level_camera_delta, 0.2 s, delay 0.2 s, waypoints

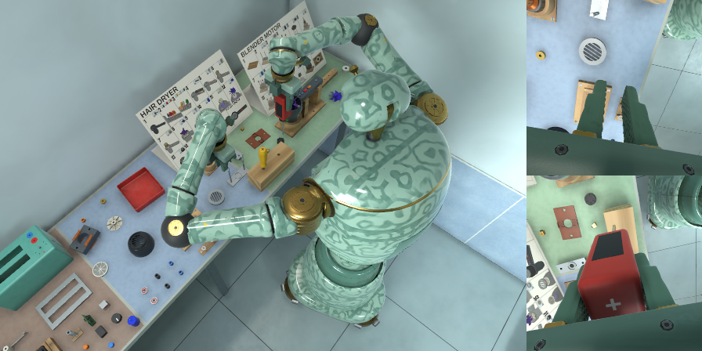R 29 906 800, 1 100 0, 75 0 -66, 42. L -170 981 614, 0 100 0, 75 0 -66, 18. Base. Camera 2029, -3 86 50, 100 4 0

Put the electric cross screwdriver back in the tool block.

R487524474500502501490 L501500501499499501500
